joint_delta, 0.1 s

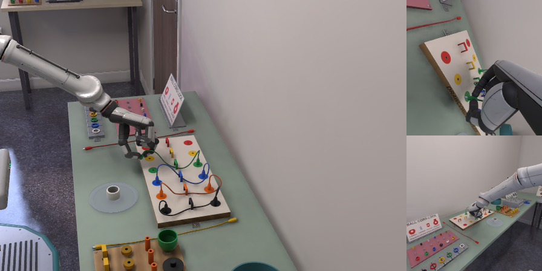R joints 11 7 114 -53 19 8, 659 -185 63, 9 -52 -85, 99 12 3, 0, tips 24 51 154, 26 79 157, 9 64 89, -14 61 79, -32 60 72. Torso joints 333. Base. Camera 448 -1514 1002, 26 81 -53, 96 -28 4

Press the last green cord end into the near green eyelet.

R487508502358517620501t501507497i501494497m500500500r499501500l501499500 B500500500
